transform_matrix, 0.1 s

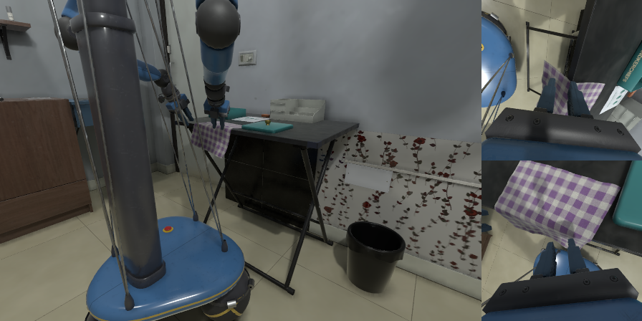R 286 -13 759, 43 36 -83, 49 -86 -13, 25. L 284 192 759, 50 -5 -86, 86 0 50, 26. Base. Camera -420 -717 922, 73 60 -31, 64 -77 0
right matrix: 0.763 0.485 0.427 0.286 0.347 -0.865 0.362 -0.013 0.545 -0.128 -0.829 0.759; gripper: 0.025
left matrix: 0.026 0.864 0.503 0.284 0.999 0.000 -0.052 0.192 -0.045 0.504 -0.862 0.759; gripper: 0.026
base: 0.000 0.000 0.000

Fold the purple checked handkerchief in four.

right matrix: 0.770 0.477 0.425 0.279 0.342 -0.869 0.358 -0.012 0.540 -0.130 -0.832 0.764; gripper: 0.030
left matrix: 0.025 0.872 0.490 0.278 0.999 0.000 -0.052 0.192 -0.045 0.490 -0.870 0.764; gripper: 0.028
